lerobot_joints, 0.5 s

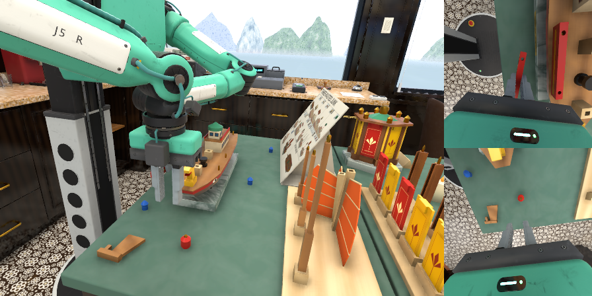R joints 99 77 -125 128 75 -68 -39, 403 -377 948, 0 0 -100, 100 3 0, 23. L joints 62 -9 -107 105 -117 98 16, 269 -122 868, 6 20 -98, 97 -23 1, 11. Torso joints 734. Base. Camera 586 -742 1200, -22 91 -36, 97 25 4
{"right_j1.pos": 98.9, "right_j2.pos": 77.0, "right_j3.pos": -124.6, "right_j4.pos": 127.6, "right_j5.pos": 74.8, "right_j6.pos": -68.2, "right_j7.pos": -38.9, "right_grip.pos": 21, "left_j1.pos": 62.3, "left_j2.pos": -8.8, "left_j3.pos": -106.7, "left_j4.pos": 104.8, "left_j5.pos": -117.0, "left_j6.pos": 98.2, "left_j7.pos": 15.6, "left_grip.pos": 10, "t1.pos": 733.8, "forward.pos": 0.0, "left.pos": 0.0, "turn_left.pos": 0.0}

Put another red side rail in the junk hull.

{"right_j1.pos": 98.9, "right_j2.pos": 77.0, "right_j3.pos": -124.5, "right_j4.pos": 127.6, "right_j5.pos": 74.8, "right_j6.pos": -68.3, "right_j7.pos": -38.8, "right_grip.pos": 21, "left_j1.pos": 73.6, "left_j2.pos": -5.9, "left_j3.pos": -101.3, "left_j4.pos": 107.1, "left_j5.pos": -105.5, "left_j6.pos": 97.7, "left_j7.pos": 17.8, "left_grip.pos": 0, "t1.pos": 733.8, "forward.pos": 0.0, "left.pos": 0.0, "turn_left.pos": 0.0}
